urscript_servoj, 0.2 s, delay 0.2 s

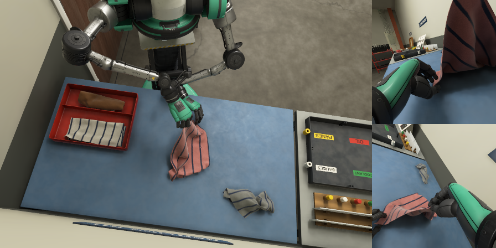R joints 111 35 -112 111 55 -47 69, 515 -2 1062, 16 8 -98, 88 43 18, 0, tips 13 47 123, 22 51 126, 4 50 125, -13 47 122, -27 49 109. L joints 44 23 -97 98 -27 -108 142, 445 70 846, 69 3 -72, -49 -71 -50, 13, tips 15 -33 124, 21 -62 125, 4 -60 125, -12 -61 121, -28 -63 110. Torso joints 326. Base. Camera 896 -146 2083, -34 13 -93, 19 98 7
servoj([1.9426, 0.6149, -1.9591, 1.9401, 0.9527, -0.8238, 1.2091]) # right
rq_move(255) # right
set_thumb([0.013, 0.047, 0.123]) # right
set_index([0.022, 0.051, 0.126]) # right
set_middle([0.004, 0.050, 0.125]) # right
set_ring([-0.013, 0.047, 0.122]) # right
set_little([-0.027, 0.049, 0.109]) # right
servoj([0.7707, 0.3992, -1.6875, 1.7170, -0.4762, -1.8767, 2.4782]) # left
rq_move(219) # left
set_thumb([0.015, -0.033, 0.124]) # left
set_index([0.021, -0.062, 0.125]) # left
set_middle([0.004, -0.060, 0.125]) # left
set_ring([-0.012, -0.061, 0.121]) # left
set_little([-0.028, -0.063, 0.110]) # left
set_torso([0.326])
set_base([0.000, 0.000, 0.0000])

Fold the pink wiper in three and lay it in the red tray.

set_thumb([0.017, 0.064, 0.116]) # right
set_index([0.020, 0.039, 0.121]) # right
set_middle([0.005, 0.044, 0.123]) # right
servoj([0.7181, 0.4008, -1.6320, 1.7204, -0.5328, -1.8620, 2.4373]) # left
rq_move(245) # left
set_thumb([0.015, -0.038, 0.124]) # left
set_index([0.021, -0.057, 0.125]) # left
set_middle([0.004, -0.056, 0.125]) # left
set_ring([-0.012, -0.055, 0.121]) # left
set_little([-0.028, -0.057, 0.110]) # left
set_base([0.000, 0.000, 0.0003])
